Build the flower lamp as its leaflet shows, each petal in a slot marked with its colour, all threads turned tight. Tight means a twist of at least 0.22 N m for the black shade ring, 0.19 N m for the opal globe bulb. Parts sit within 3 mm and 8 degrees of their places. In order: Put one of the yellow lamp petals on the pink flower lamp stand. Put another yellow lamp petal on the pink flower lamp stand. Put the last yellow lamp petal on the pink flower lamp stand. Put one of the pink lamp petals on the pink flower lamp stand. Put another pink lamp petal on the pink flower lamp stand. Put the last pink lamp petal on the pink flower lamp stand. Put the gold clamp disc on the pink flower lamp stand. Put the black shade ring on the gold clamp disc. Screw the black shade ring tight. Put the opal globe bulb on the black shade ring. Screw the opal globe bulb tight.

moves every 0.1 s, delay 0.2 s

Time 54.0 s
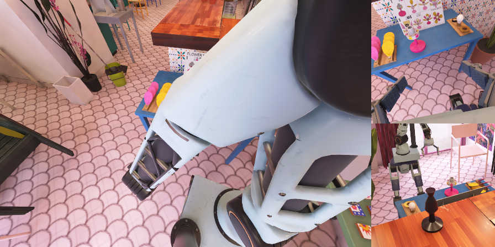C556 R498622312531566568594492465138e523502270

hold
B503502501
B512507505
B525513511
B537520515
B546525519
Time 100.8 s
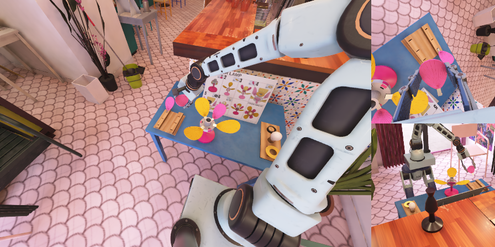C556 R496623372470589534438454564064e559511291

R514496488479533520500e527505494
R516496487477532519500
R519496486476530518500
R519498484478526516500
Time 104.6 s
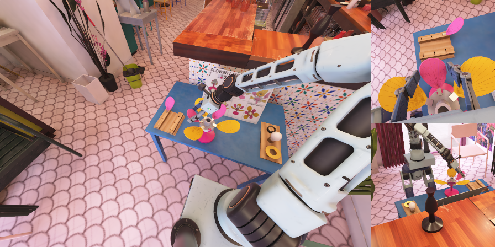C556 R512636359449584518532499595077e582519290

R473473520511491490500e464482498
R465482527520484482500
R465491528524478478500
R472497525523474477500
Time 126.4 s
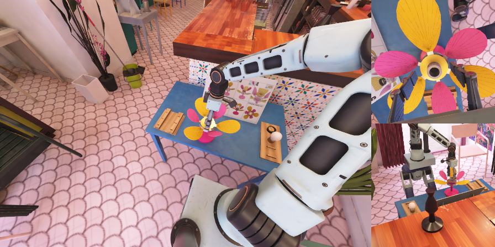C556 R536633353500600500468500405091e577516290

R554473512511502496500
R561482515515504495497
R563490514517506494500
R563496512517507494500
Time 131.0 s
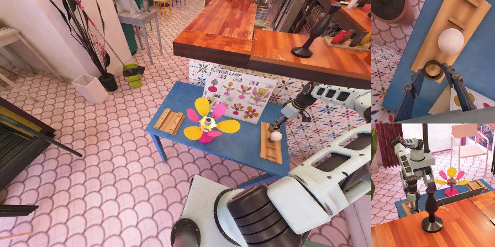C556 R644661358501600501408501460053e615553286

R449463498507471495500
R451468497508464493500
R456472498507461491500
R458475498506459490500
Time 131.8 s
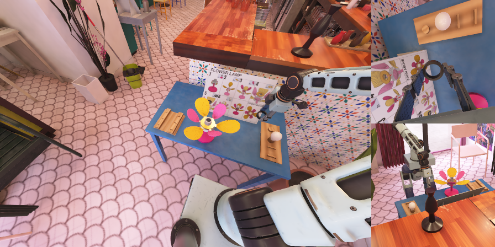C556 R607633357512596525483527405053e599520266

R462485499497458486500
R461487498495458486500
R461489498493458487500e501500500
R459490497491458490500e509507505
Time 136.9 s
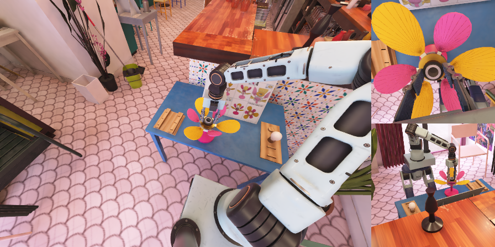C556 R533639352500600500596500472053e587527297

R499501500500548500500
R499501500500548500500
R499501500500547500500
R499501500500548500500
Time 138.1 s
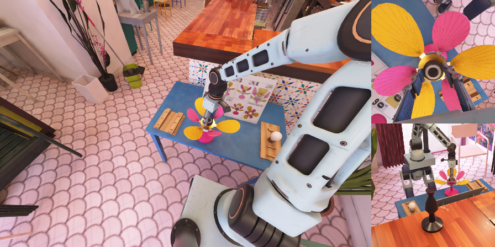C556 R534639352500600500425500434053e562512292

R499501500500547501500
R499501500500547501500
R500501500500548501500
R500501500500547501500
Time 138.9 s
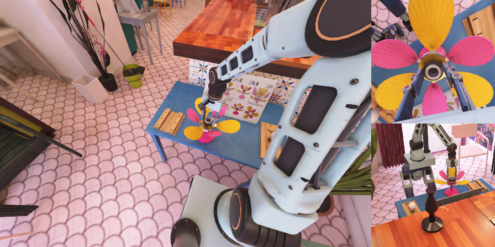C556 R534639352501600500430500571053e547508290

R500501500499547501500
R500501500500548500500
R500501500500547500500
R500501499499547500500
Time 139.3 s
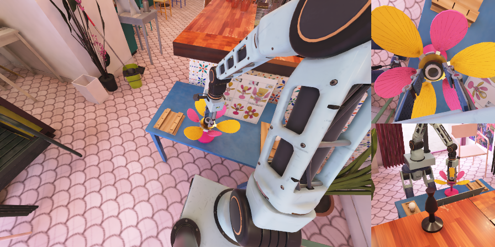C556 R534639352500600500494500600053e542508290

R500501499499548500500
R500501499499547500500
R500501499499548500500
R499501499499547500500
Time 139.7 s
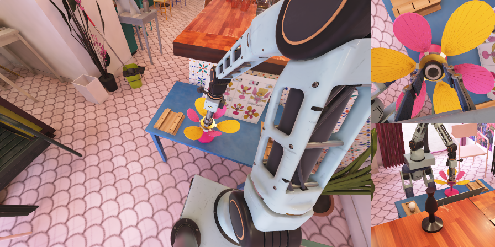C556 R534639352500600500553500585053e539508290

R499501499499547500500
R499502499499546500500
R499501499499532501500
hold
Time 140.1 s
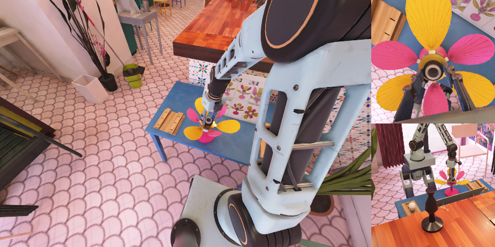C556 R534639352500600500595500530053e534508289

R499501499500502500500
hold
hold
R500500500500500500500
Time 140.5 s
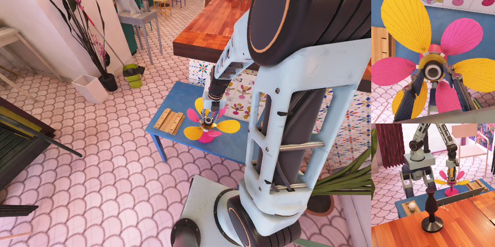C556 R534639352500600500600500501053e529508289

hold
hold
hold
R500500500500500500510
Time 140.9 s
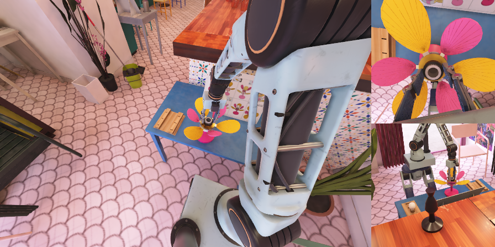C556 R534639352500600500600500501053e529508289

R500500500500500500508
hold
hold
R500500500500499500500
R499500500500484500500
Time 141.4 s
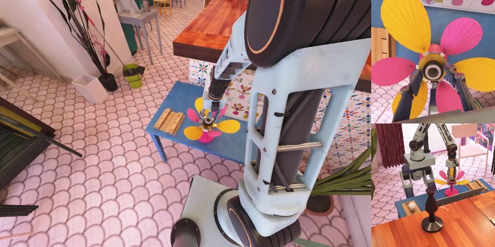C556 R534639352500600500600500501061e529508289

R499501500500461500500e503500502
R500501500500446500500
R499501499500442500500
R500500500500441500500
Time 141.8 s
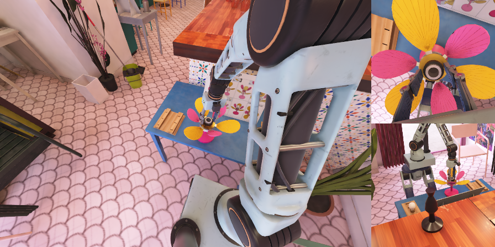C556 R534640352500600500596500528061e530508289

R500500500500442500500
R500500500500441500500
R500500499501441500500
R500500500501442500500
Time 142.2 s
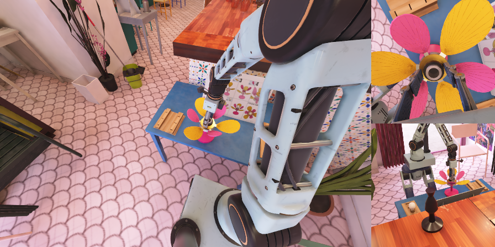C556 R533640352500600500530500595061e536508290

R500500500500442500500
R500500500500441500500
R500500500500442500500
R500500500500442500500
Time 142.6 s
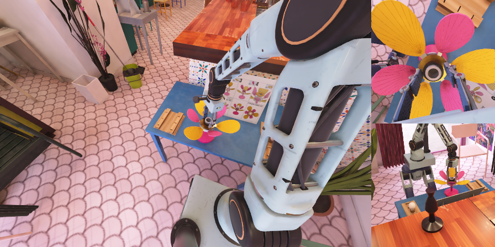C556 R533640352500600500446500584061e542508290

R500500500500442500500
R501500500500442500500
R500500500501443500500
R500500500501442500500
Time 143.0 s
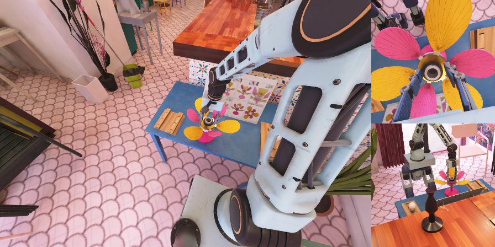C556 R533640352500600500403500523061e546508291

R500500500500442500500
R500500500500442500500
R500500500500441500500
R500500499501441499500e520506502
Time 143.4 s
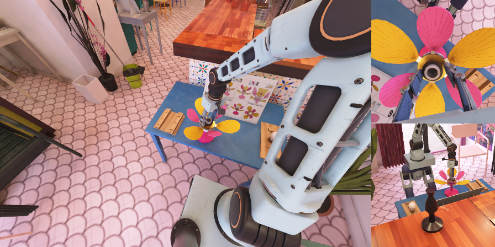C556 R533640352500600500419500441061e552509291

R500500500501441500500
R500501500500442500500
R500500500500442500500
R500500500500442500500
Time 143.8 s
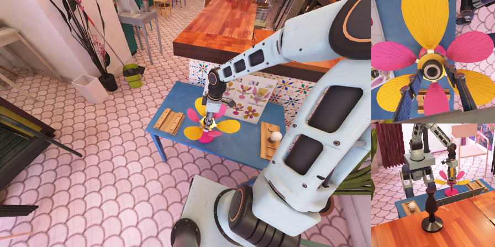C556 R533640352500600500506500400061e563512292

R500500500500441500500
R500500500501443500500
R500500500501442500500
R500501500500442500500e525516505
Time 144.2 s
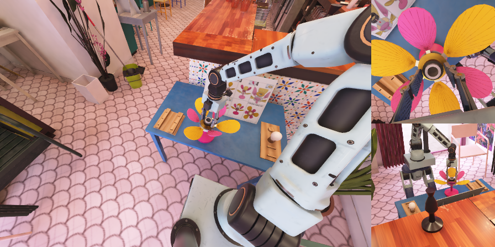C556 R533640352500600500573500431061e569515294

R500501500500442500500e528520507
R501500500500458500500
R500500500500481500500
R499500500500496500500
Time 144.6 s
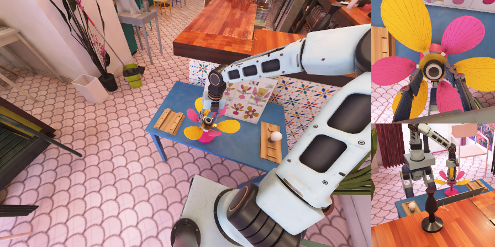C556 R533640351500600500599500512061e580522295

hold
R501500500500500500484
hold
hold
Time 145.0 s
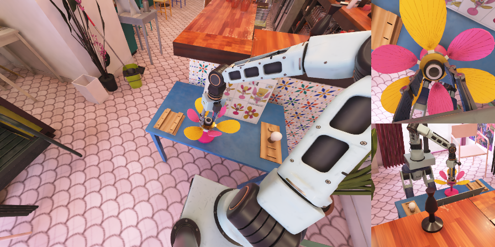C556 R533640352500600500596500529061e582524296

hold
R498500500500501500500
R498500500500516500500
R499500500500539501500
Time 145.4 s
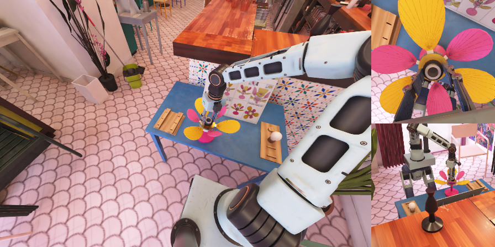C556 R533640352500600500596500529052e582523296

R499501500500553501500
R499501500500559500500
R500501500500558500500
R500501500500558501500
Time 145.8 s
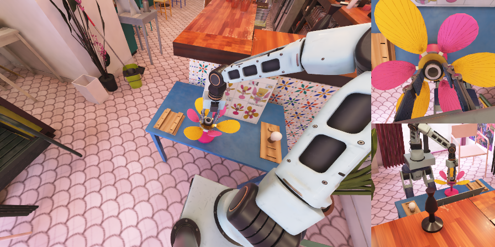C556 R533640352500600500598500480052e576519295

R500501500500558501500
R501501500500557500500
R501501500500557500500e483494497
R501501500500559500500
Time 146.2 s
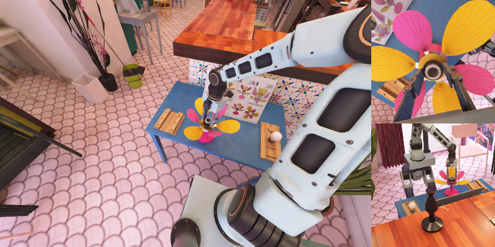C556 R533640352500600500548500412052e566514293

R501501499500560500500
R501501499499559500500
R501501499499557500500
R501501499499559500500
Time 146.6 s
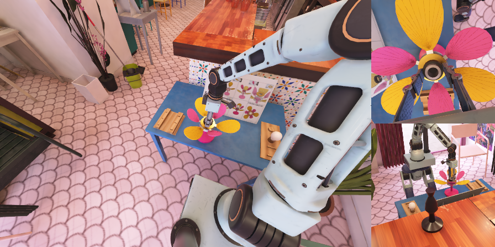C556 R534640352500600501454501411052e557510292

R500502499499558500500
R500502499499558501500
R500502499499558501500
R500502499499558501500
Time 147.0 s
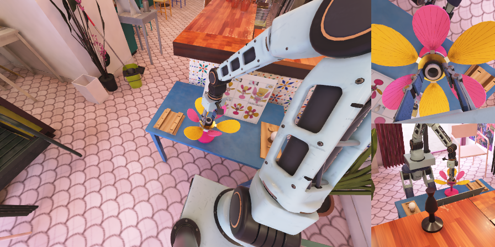C556 R534640352501600501405501468052e551509291

R500502499499559501500
R500502499499558501500
R500502499500558501500
R499502499500558500500
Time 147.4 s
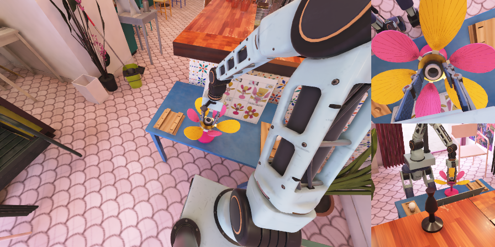C556 R534640352501600500415500552052e544508291

R499502499500559500500
R499502499500558501500
R499502499500559501500
R499502500499557500500e490501501
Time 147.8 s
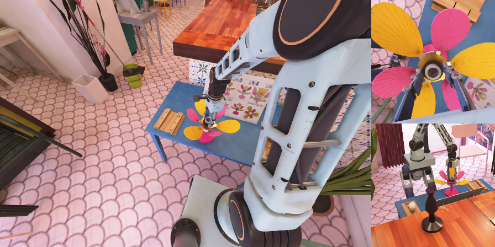C556 R534640352501600500485500599052e538508290

R499502500499558500500
R499502500500557500500
R499502500499557500500
R500503500499558501500e480504501
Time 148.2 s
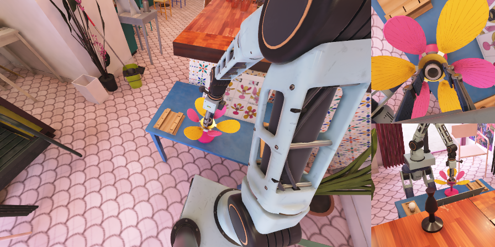C556 R534640352500600500575500566052e532508290

R500502500499542501500e479504501
R500502500499519500500
hold
R500502500500500500500
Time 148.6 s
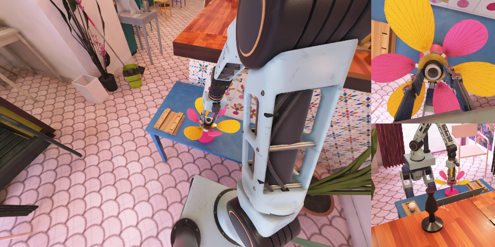C556 R534640352500600500600500502052e525509289

hold
R500502500500499500510
R500502500500499500509
hold
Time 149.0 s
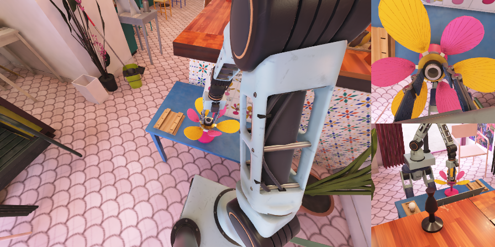C556 R534640352500600500600500501052e524509289

hold
hold
R500500500500485500500e498501500
R500500500500461500500
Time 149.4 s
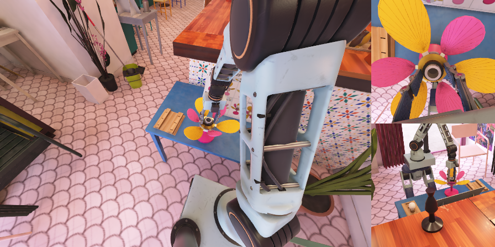C556 R534641352500600500600500501061e524509289

R500500500500446500500
R500500500500441500500
R500500500501442500500
R500499500501441500500
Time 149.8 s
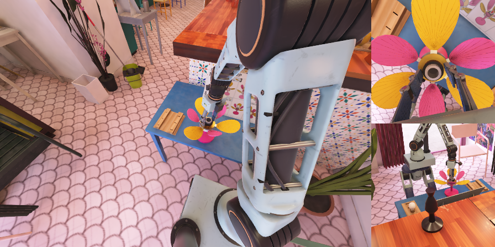C556 R534641352500600499576501565061e528509290

R500499500500443500500
R500500500500443500500
R500500500500441500500
R500500499500441500500
